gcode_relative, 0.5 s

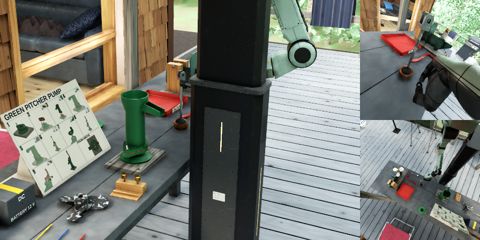R 136 240 862, -4 21 -98, 95 30 3, 5, tips 22 38 129, 24 70 130, 8 53 78, -13 51 69. Base. Camera -1874 -656 1761, 83 40 -38, 44 -90 1

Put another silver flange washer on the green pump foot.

G91 G1 X-39.6 Y30.3 Z5.1 A-0.9 B-0.2 C20.4 S0.0
